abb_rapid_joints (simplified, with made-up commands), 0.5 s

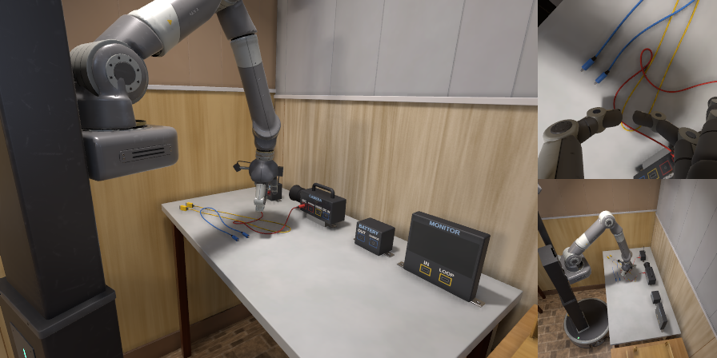R joints 2 47 -10 118 35 20 -78, 508 -66 90, 3 7 -100, 90 44 6, 14, tips 0 -20 158, 30 125 157, 0 18 160, -30 125 157. Torso joints 932. Base. Camera -277 -614 462, 80 53 -27, 56 -83 2
MoveAbsJ [2.2,47.1,-9.7,118.5,34.7,20.4,-78.3], v10, fine, tool0;
g_MoveTo 14.5;
Set_thumb [0.0,-19.7,157.8];
Set_index [30.3,124.9,156.7];
Set_middle [0.0,18.1,160.0];
Set_ring [-30.3,124.7,157.0];
Set_torso [932.3];
Set_base [0.0,0.0,0.0];

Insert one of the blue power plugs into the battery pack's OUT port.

MoveAbsJ [15.4,43.5,5.2,132.8,58.5,2.9,-66.2], v200, fine, tool0;
g_MoveTo 14.3;
Set_thumb [0.0,-20.2,157.7];
Set_index [30.3,124.9,156.6];
Set_middle [0.0,18.3,160.0];
Set_ring [-30.3,125.0,157.1];
